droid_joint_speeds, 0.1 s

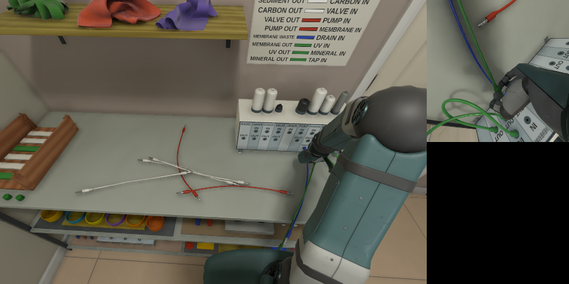R joints 24 27 119 7 -110, 522 -246 894, 27 -74 -62, 33 67 -66, 0, tips 18 36 105, 19 58 107, 6 45 63. Torso joints 609. Base. Head 2 48. Camera 18 176 1559, 67 2 -74, 4 -100 0

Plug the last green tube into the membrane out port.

[-0.04, 0.41, -0.75, 0.74, -0.97, 1.00, 0.000, 0.000, 0.000, 0.000, 0.000, 0.000, 0.000, 0.000, 0.000, 0.000, 0.000, 0.000, 0.00, 0.00, 0.00]
